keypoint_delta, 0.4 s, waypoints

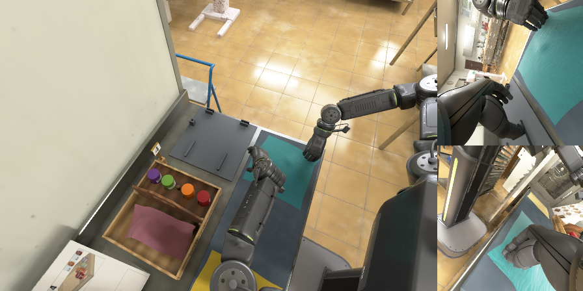R 360 839 445, -1 100 0, -43 0 -90, 0, tips 12 41 102, 19 44 106, 3 40 105, -11 38 102, -23 40 92. L 97 746 385, -44 87 23, -43 3 -90, 50, tips 13 -8 104, 18 -70 105, 3 -71 105, -11 -71 102, -23 -73 92. Base. Camera 857, -3 85 52, 100 3 0

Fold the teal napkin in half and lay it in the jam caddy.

R500498503500501501500501501t502506497i498491497m501497498r500502501l500503500 L500500501498501496502501504t500500500i500500500m500501500r500500500l500500500 B500500500
